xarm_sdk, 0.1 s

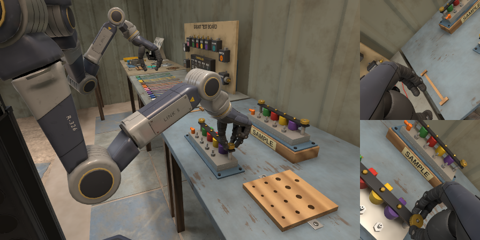R 501 -121 86, 0 0 -100, 97 22 0, 16, tips 16 31 124, 24 62 125, 6 63 125, -10 41 57, -22 41 51. L 375 346 253, 0 0 -100, -98 17 0, 32, tips 15 -23 124, 23 -71 126, 6 -70 125, -10 -41 66, -21 -39 59. Base. Camera 192 -610 425, 28 87 -41, 94 -33 -5
right.set_servo_cartesian([500.9, -121.2, 85.7, -179.8, 0.0, 103.0])
right.set_gripper_position(145)
right.move_thumb(15.7, 31.1, 124.2)
right.move_index(24.0, 61.6, 125.3)
right.move_middle(6.1, 63.2, 125.1)
right.move_ring(-9.9, 41.1, 56.8)
right.move_little(-21.6, 41.3, 51.3)
left.set_servo_cartesian([375.0, 345.6, 253.0, -180.0, -0.1, -100.1])
left.set_gripper_position(284)
left.move_thumb(14.8, -23.4, 124.5)
left.move_index(23.4, -70.9, 125.8)
left.move_middle(6.4, -70.0, 125.3)
left.move_ring(-10.2, -40.7, 66.2)
left.move_little(-21.4, -38.6, 59.4)
base.move(0.0, 0.0, 0.0)

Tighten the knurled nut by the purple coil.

right.set_servo_cartesian([502.0, -121.9, 85.6, -179.8, -0.1, 76.5])
right.set_gripper_position(13)
right.move_thumb(16.4, 44.3, 120.2)
right.move_index(22.6, 55.1, 123.1)
right.move_middle(5.7, 55.6, 122.3)
right.move_ring(-10.3, 42.5, 56.0)
right.move_little(-21.4, 41.7, 50.8)
left.set_servo_cartesian([375.0, 345.4, 253.1, -180.1, -0.1, -100.0])
left.set_gripper_position(283)
left.move_thumb(14.6, -23.5, 124.5)
left.move_index(23.5, -71.6, 125.8)
left.move_middle(6.4, -70.5, 125.3)
left.move_ring(-10.3, -40.8, 66.4)
left.move_little(-21.1, -38.7, 59.4)
base.move(0.0, -0.2, 0.0)
